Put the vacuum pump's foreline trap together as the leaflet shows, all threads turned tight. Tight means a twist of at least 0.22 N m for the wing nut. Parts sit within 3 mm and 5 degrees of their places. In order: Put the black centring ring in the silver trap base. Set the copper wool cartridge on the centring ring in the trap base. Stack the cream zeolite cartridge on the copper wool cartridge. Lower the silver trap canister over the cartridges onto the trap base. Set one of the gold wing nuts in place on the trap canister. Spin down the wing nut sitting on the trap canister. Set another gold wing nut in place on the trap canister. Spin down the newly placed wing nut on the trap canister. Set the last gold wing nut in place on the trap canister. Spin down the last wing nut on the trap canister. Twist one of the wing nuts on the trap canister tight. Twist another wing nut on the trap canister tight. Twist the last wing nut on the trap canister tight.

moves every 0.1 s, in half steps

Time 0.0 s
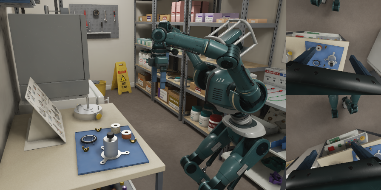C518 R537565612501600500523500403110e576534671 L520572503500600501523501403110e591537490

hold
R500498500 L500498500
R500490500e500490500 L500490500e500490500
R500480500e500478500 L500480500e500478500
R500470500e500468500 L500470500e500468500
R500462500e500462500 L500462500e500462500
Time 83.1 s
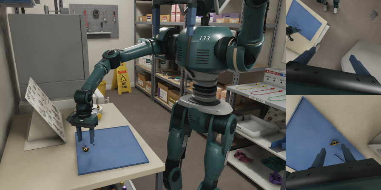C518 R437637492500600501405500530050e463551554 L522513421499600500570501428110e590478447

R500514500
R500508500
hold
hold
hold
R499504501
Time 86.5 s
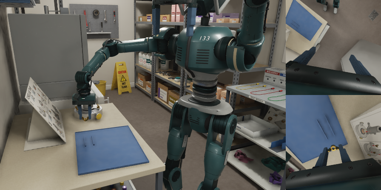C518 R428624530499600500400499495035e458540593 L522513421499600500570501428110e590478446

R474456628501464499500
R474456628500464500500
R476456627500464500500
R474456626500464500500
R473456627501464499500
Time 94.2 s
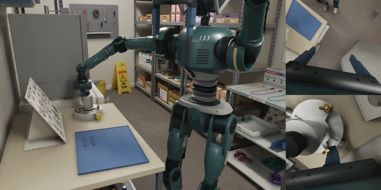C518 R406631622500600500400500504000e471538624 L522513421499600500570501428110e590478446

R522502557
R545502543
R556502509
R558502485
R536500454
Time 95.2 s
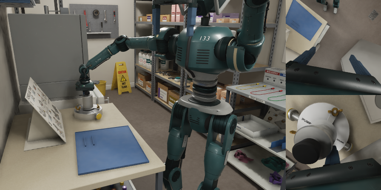C518 R409631618500600500400500504000e474537627 L522513421499600500570501428110e590478446

R463500545
R488500559
R522500557
R545502543
R556500509
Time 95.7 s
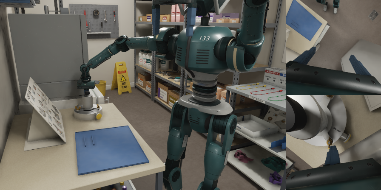C518 R412631629499600500400499504000e475537629 L522513421499600500570501428110e590478446

R558500482
R539500454
R512500441
R478500443499498499500
R454500458
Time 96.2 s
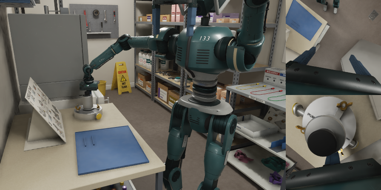C518 R415631619500600501400500504000e478536632 L522513421499600500570501428110e590478446

R442500489
R443500516
R464502546
R489502561
R522502557
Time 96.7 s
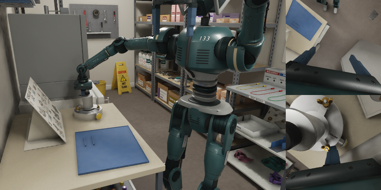C518 R407632626500600499400500503000e471539624 L522513421499600500570501428110e590478446

R545500543
R556500509
R557500484
R536500454
R512500441
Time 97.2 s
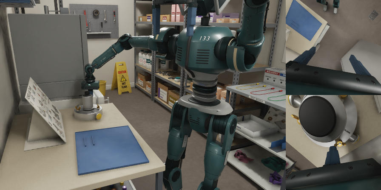C518 R418632624499600501400499504000e479535634 L522513422499600500570501428110e590478446

R479500442
R457500458
R444500491
R443500516
R463500542e478506471
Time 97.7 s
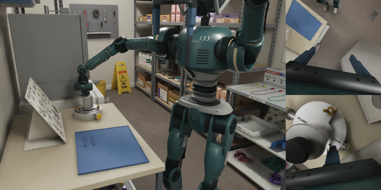C518 R407632620500600500400500503000e472539625 L522513421499600500570501428110e590478447

R491502556501500501500e494502494
R521500553
R539502543
R531500520
R518500510
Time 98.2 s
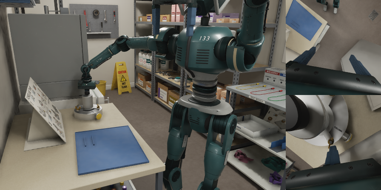C518 R412632629499600500400499504000e475537629 L522513421499600500570501428110e590478446

hold
hold
R503494500
R506488500
R514482495
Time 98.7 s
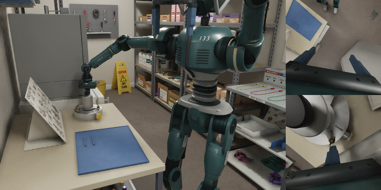C518 R413630629500600501400500504000e476537631 L522513421499600500570501428110e590478446

R527478485499502501510
R547480471500504503509
R567484460501506504515
R573488443500506506500
R572492433500506506513
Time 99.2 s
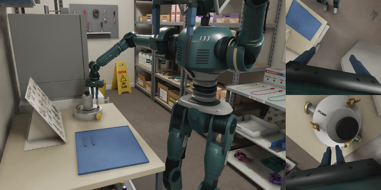C518 R427626619496600502400495508019e487532641 L522513421499600500570501428110e590478446

R558496421499508504500
R539498417499508504503
R521500427500506503500
R512504444500504503500
R505508468
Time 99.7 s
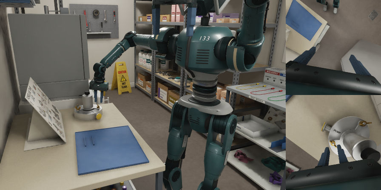C518 R434626602492600503401491513025e487531641 L522513421499600500570501428110e590478447

R500510486
R500508497
R500506500
hold
hold
hold
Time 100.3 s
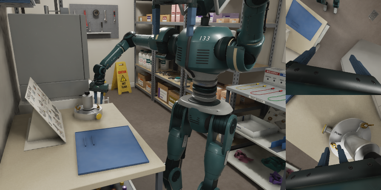C518 R434628601492600503401491513025e486532640 L522513421499600500570501428110e590478446

R499506501500498500500
R497514500500496500500
R496522501501492499500
R494528503501490499500
R496526504501492501500
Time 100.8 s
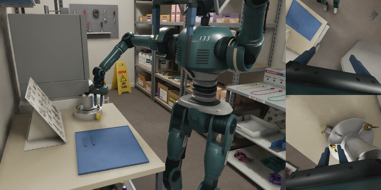C518 R433633601492600503401492507025e484533638 L522513421499600500570501428110e590478446

R497518503501494501487
R499508501
hold
hold
hold
R499500499499508501494
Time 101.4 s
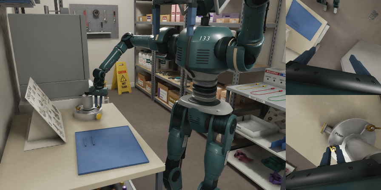C518 R433634602492600503400492505017e482533637 L522513421499600500570501428110e590478446

R499500499497516500500
R499500499496530501500
R499500499496544501500
R499500499496558501500
R499500499493566501500
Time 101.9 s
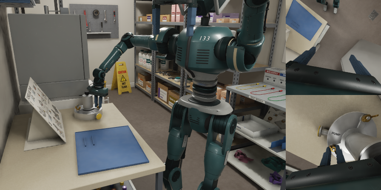C518 R433634602492600503407492536016e482533637 L522513421499600500570501428110e590478446

R499500499493568501500
R499500499493570501500
R499500499494570503500
R499502499494570503500e503506503 Le499500499
R499502499493568501500
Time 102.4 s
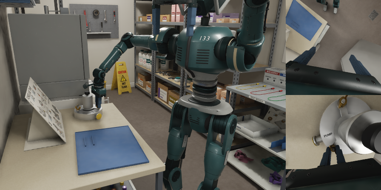C518 R433634601492600503445493583017e483534637 L522513421499600500570501428110e590478446

R500502500494566500500
R500502500496562501500
R500502500496556501500
R500502500496546501500
R500502500496536501500
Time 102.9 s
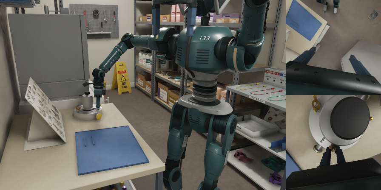C518 R433634601493600503492497600018e483534637 L522513421499600500570501428110e590478446

R500502500499526501504
R500502500499518501500
hold
hold
R500502500501504501500
hold
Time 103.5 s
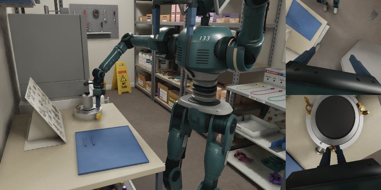C518 R432634601493600502504498600019e483534637 L522513421499600500570501428110e590478446

hold
R500502500501504501510
R500502500501504501508
hold
R501500501
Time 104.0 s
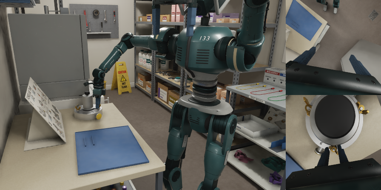C518 R432634601492600503505498600027e482534637 L522513421499600500570501428110e590478446

hold
hold
hold
R500494500
R499486501
R500476508500496500500
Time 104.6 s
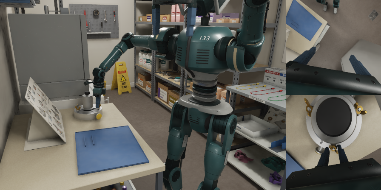C518 R433633601492600503505498600027e483533638 L522513421499600500570501428110e590478446

R500472520499492499500
R497472540497486497500
R487474563499480496500
R471484576496472493500e517500514
R454494579494466494500e497508500
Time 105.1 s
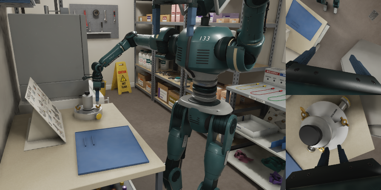C518 R429627615497600498487501599027e489532642 L522513421499600500570501428110e590479446

R434498567494464494500e472512477
R422498549494466494500e450514457
R426500527494472494500e444518448
R439504515497478497500
R465508507499486499500
